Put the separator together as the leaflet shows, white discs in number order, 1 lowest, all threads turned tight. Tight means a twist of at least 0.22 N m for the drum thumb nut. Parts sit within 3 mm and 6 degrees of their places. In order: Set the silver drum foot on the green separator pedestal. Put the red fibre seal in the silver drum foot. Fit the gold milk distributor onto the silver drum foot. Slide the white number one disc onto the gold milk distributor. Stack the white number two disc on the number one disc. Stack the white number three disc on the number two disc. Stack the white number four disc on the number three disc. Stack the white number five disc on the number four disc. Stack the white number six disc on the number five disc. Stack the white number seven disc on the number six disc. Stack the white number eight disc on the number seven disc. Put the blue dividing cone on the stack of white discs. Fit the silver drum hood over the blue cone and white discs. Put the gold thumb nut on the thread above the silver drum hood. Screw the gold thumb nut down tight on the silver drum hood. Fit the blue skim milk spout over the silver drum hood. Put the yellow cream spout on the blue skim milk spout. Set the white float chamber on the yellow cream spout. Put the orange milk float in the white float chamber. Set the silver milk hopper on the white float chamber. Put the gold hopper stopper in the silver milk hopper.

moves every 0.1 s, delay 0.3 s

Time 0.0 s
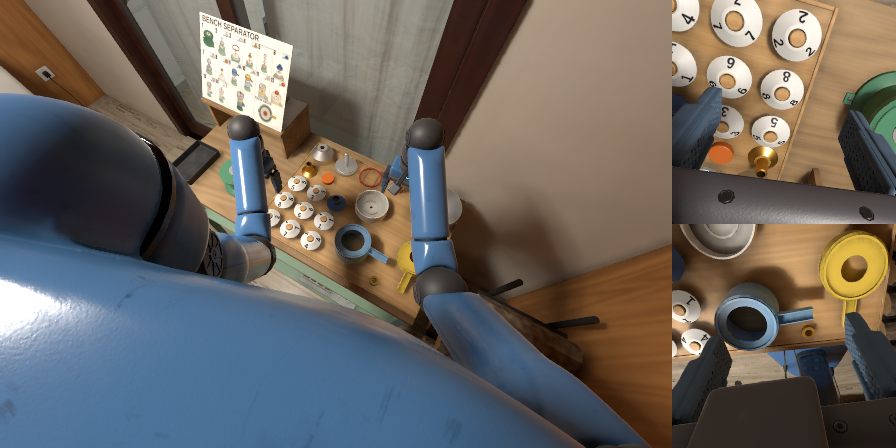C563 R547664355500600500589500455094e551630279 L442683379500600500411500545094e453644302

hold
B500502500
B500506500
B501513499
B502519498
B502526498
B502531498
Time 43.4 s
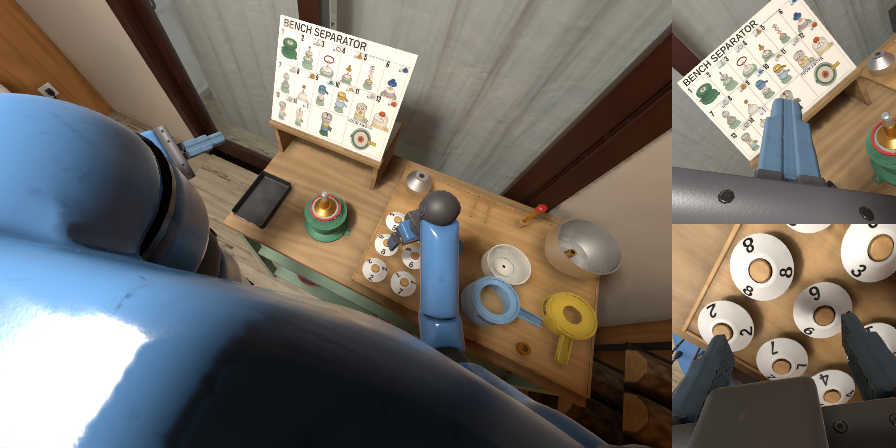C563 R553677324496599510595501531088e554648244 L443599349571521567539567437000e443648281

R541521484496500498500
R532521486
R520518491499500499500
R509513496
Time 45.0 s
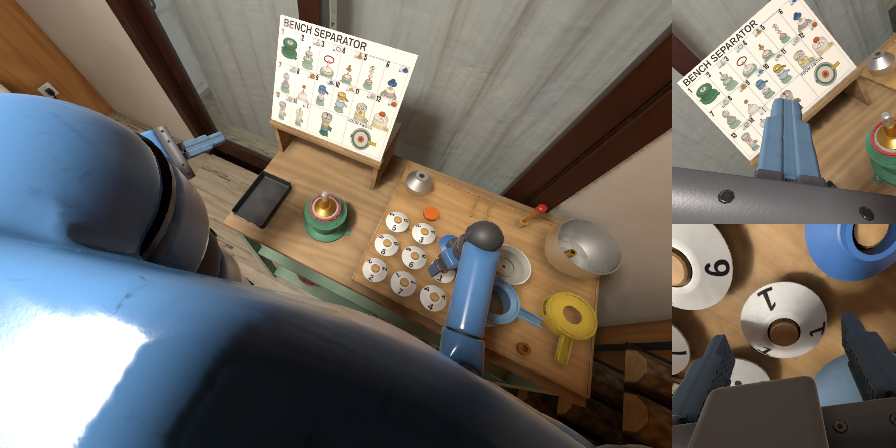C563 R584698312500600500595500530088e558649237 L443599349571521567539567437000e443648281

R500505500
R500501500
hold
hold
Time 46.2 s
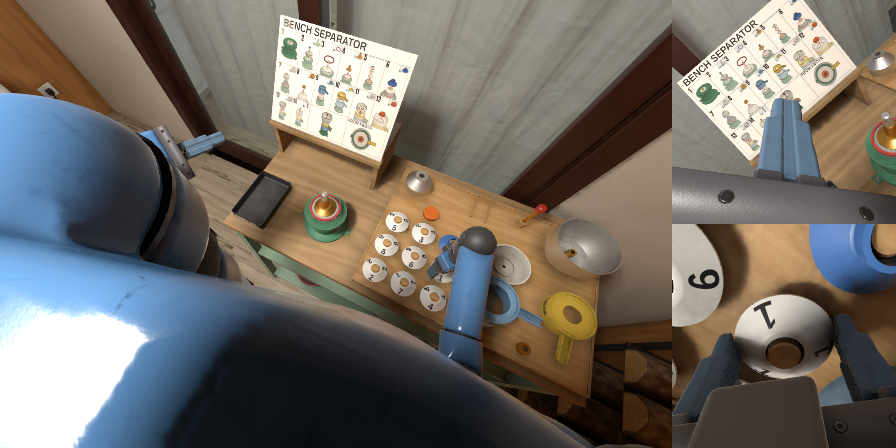C563 R584704312500600500595500530077e558649236 L443599349571521567539567437000e443648281

R480470512501500500500
R468471518
R461475522502500500500
R458478523503500500500
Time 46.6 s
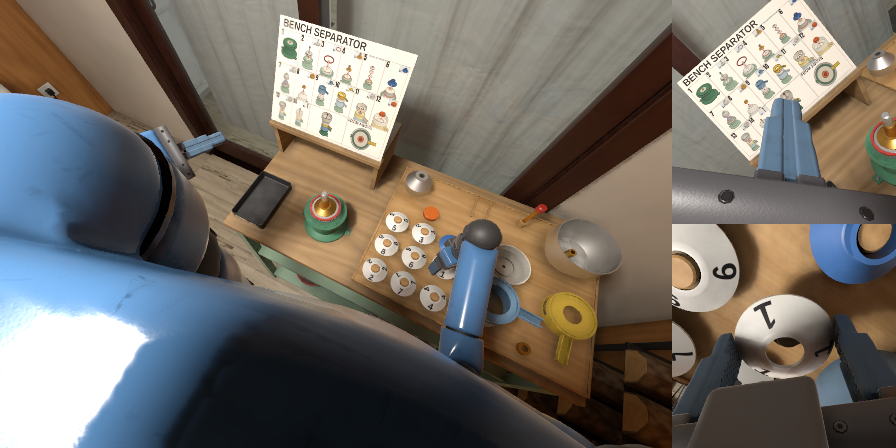C563 R582695313500600500595500530077e558649238 L443599349571521567539567437000e443648281

R457480524503500500500
R456482524503500501500
R456482524503500501500
R456482524503500501500
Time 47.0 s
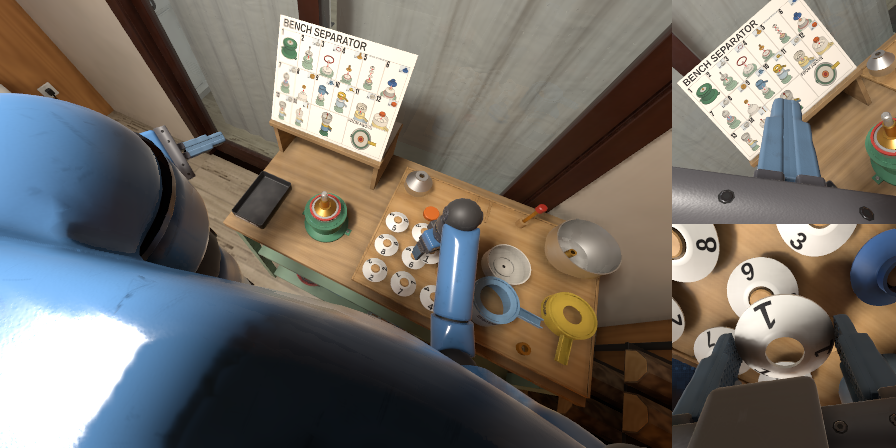C563 R566683322501600503595498530077e556647244 L443599349571521567539567437000e443648281

R456483524502500502500
R455483524
R455483523
R455483522500500501500
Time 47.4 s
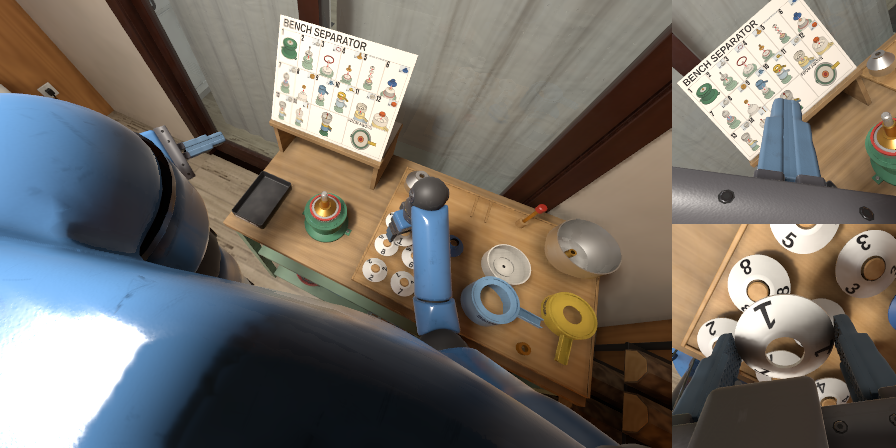C563 R546675333500600507595497530077e551645254 L443599349571521567539567437000e443648281

R455484522
R455484522499500501500
R455485522497500501500
R454487521496499500500
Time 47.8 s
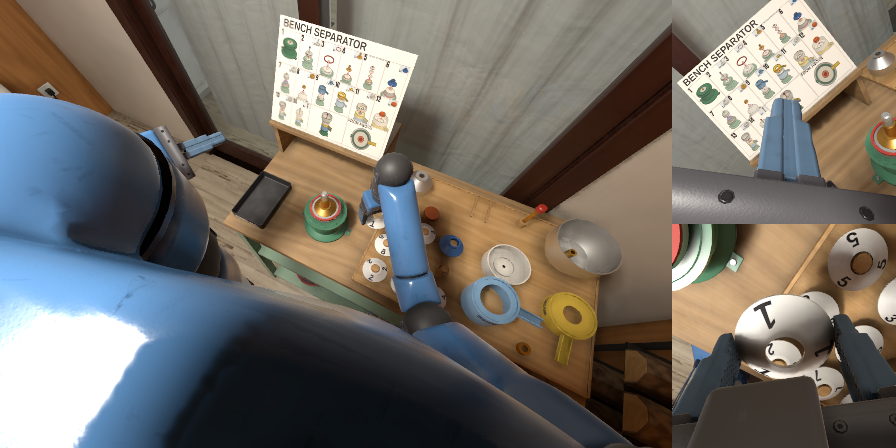C563 R526668343499600508595499530077e544639266 L443599349571521567539567437000e443648281

R456492520496499499500
R460497518496500499500
R470504513
R480512509499500500500
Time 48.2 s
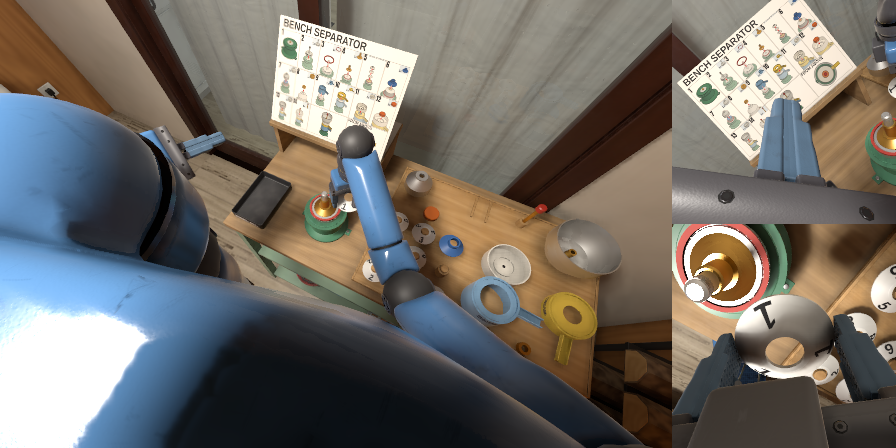C563 R506662353499600503595500530077e533627279 L443599349571521567539567437000e443648281

R490522504
R497526501
R500523500
R501515500500500500500
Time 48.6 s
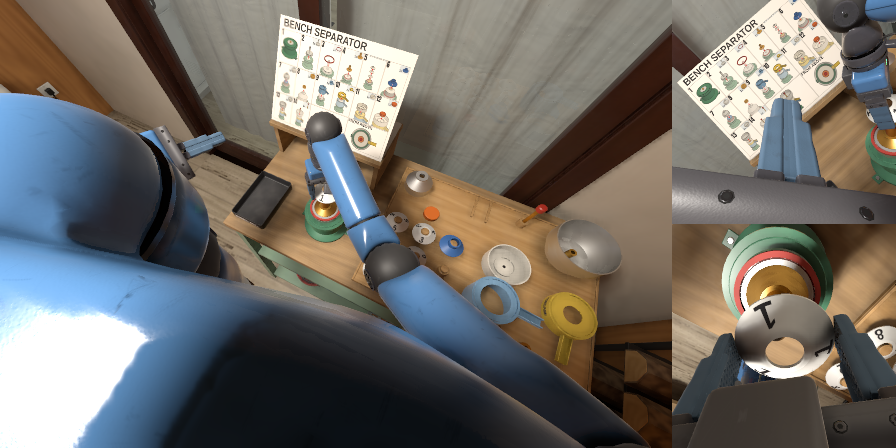C563 R493664359500600499595500530077e525616287 L443599349571521567539567437000e443648281

R501507500
hold
hold
R500502499
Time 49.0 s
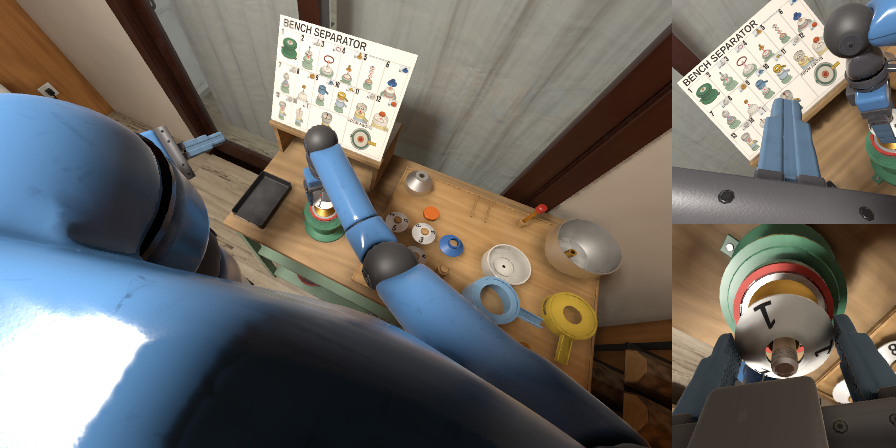C563 R491673359500600498595500530077e524616287 L443599349571521567539567437000e443648281

R499505498500500501500
R499510498
R500516499501500500500
R501519500
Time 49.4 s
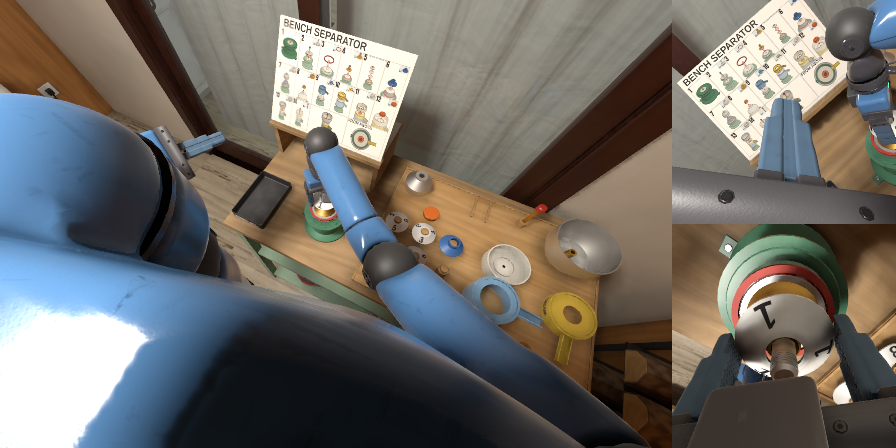C563 R492674359500600499595500530077e524616287 L443599349571521567539567437000e443648281

R500519500500500500510
R500512500500500500509
R500506500
hold
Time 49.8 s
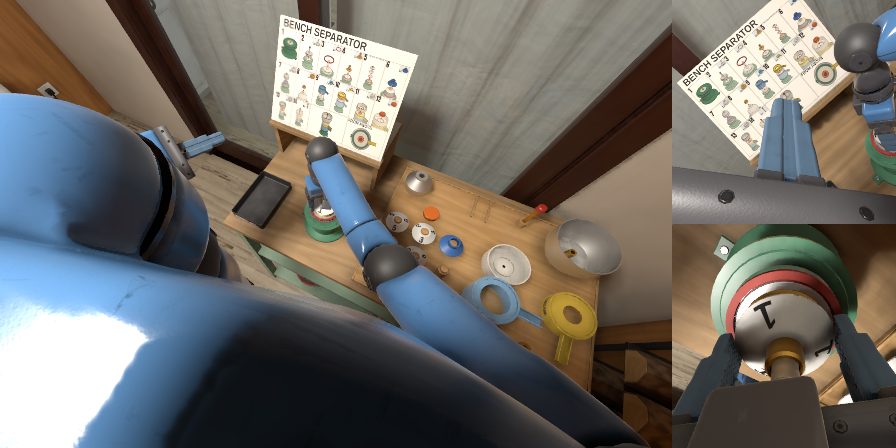C563 R491682359500600499595500530077e525617286 L443599349571521567539567437000e443648281

hold
hold
hold
hold
R500492500
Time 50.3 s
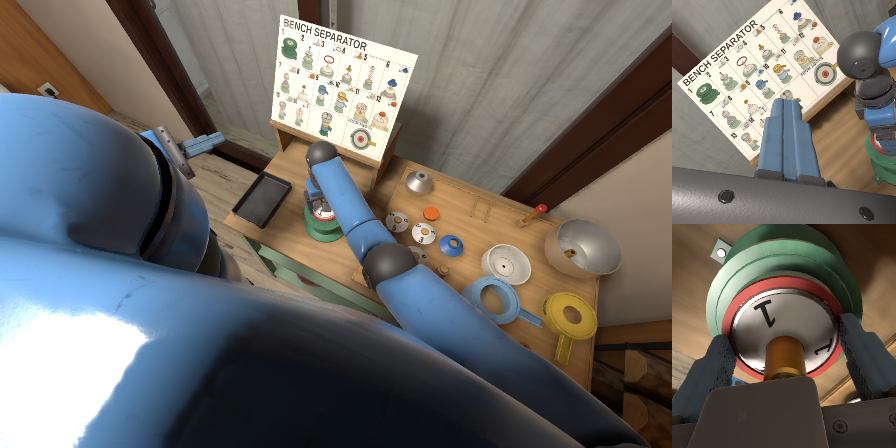C563 R491684359500600499595500530086e524616287 L443599349571521567539567437000e443648281

R500483499
R502477497
R505477494
R512485487
R520495479
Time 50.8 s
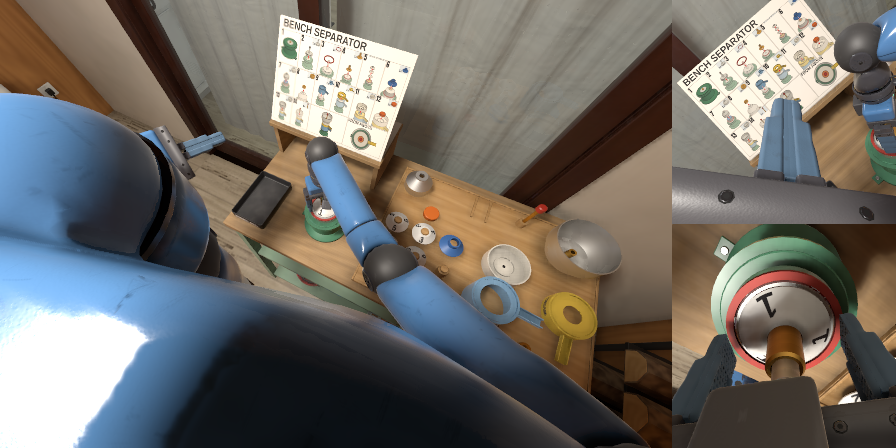C563 R491679358500600499595500530086e525617286 L443599349571521567539567437000e443648281

R527505470
R532512464
R534515460
R534516460500500500500
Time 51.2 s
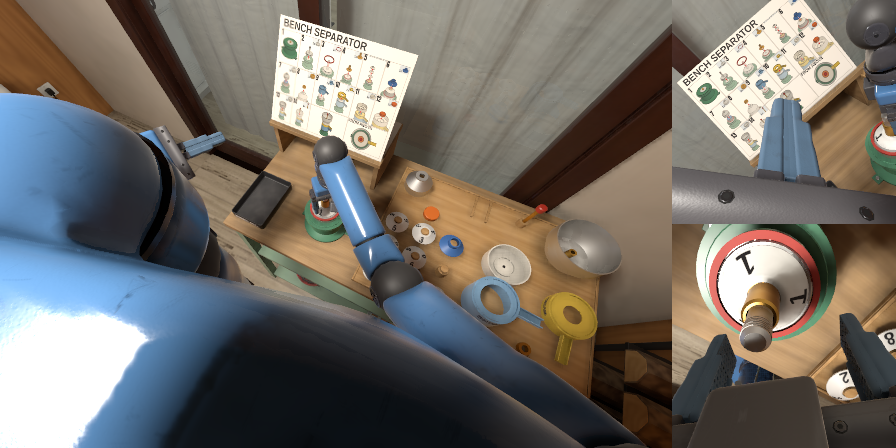C563 R498674351500600499595500530086e528625280 L443599349571521567539567437000e443648281

R534516460
R534515460
R532516460
R531517462
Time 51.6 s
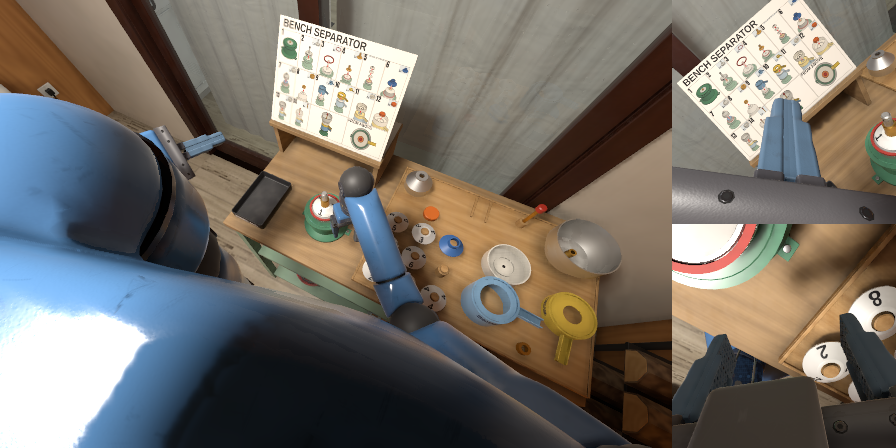C563 R513681334499600500595501530086e538639264 L443599349571521567539567437000e443648281

R526520468
R518522476
R510519487
R504514495
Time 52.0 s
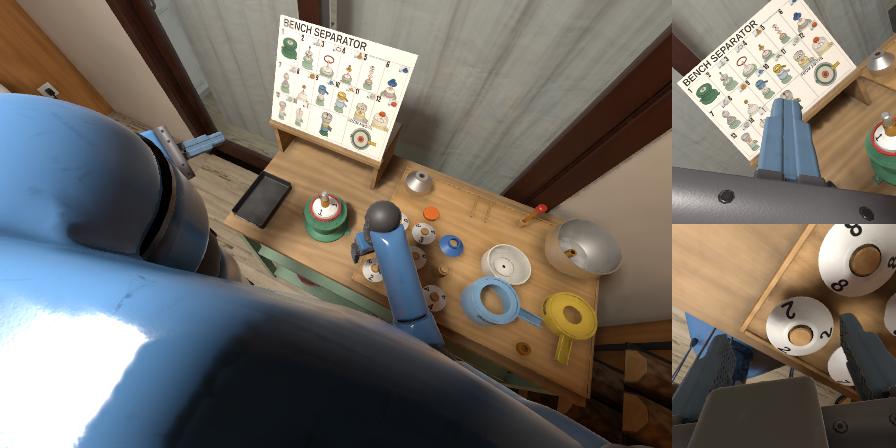C563 R527688317499600500595501530086e547647245 L443599349571521567539567437000e443648281

hold
R500502500
hold
hold
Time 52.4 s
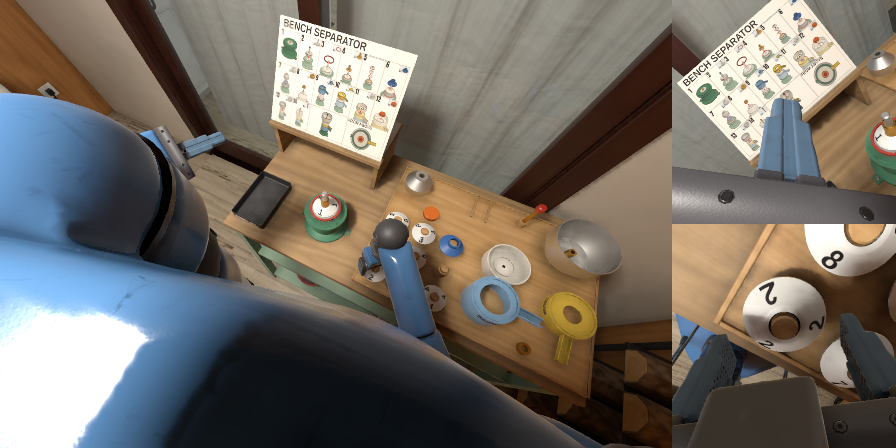C563 R530695312500600499595501530086e550649236 L443599349571521567539567437000e443648281

R500502500
R500506501
R500510501
R500513501
R500514500
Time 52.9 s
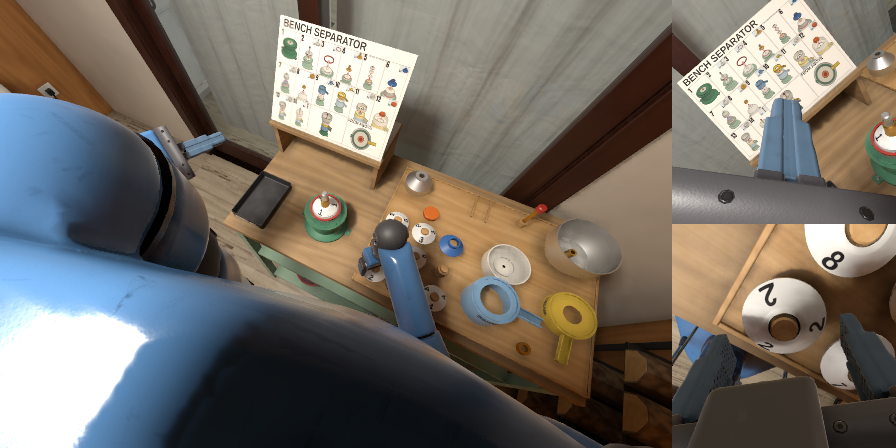C563 R530696312500600499595500530086e550649236 L443599349571521567539567437000e443648281

R500514500501500500488
R500510500
hold
R500501500
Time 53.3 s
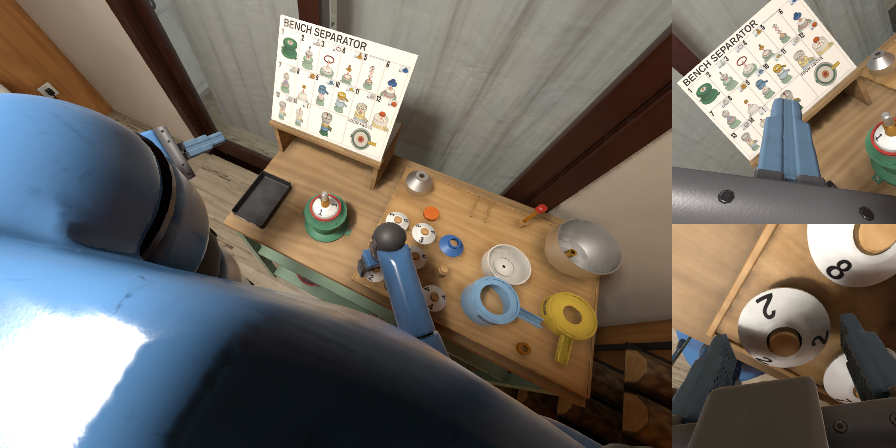C563 R530701313500600499595500530086e550649236 L443599349571521567539567437000e443648281

hold
hold
R500493500500500500496
R499484500
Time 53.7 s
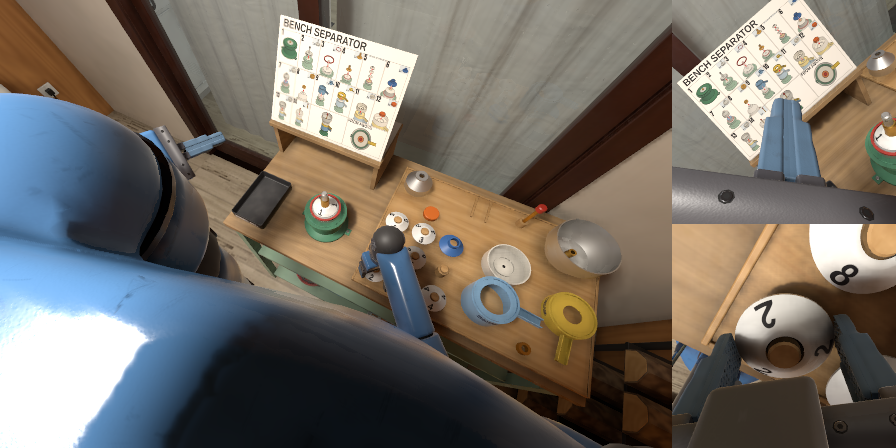C563 R530704313500600500595500530077e550649235 L443599349571521567539567437000e443648281

R497472502
R494464506
R488461515500500500500
R481461523501500500500
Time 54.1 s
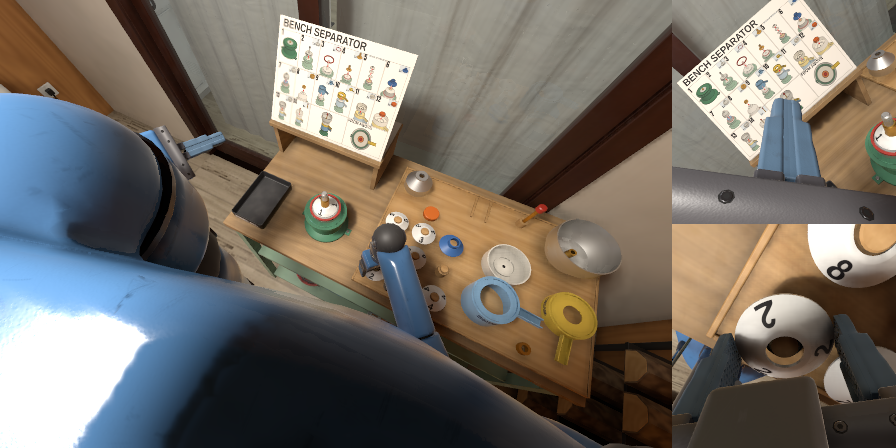C563 R530699313500600500595500530077e550649235 L443599349571521567539567437000e443648281

R476464529503500501500
R474468532504500502500
R474471534504500502500
R473472536504500502500
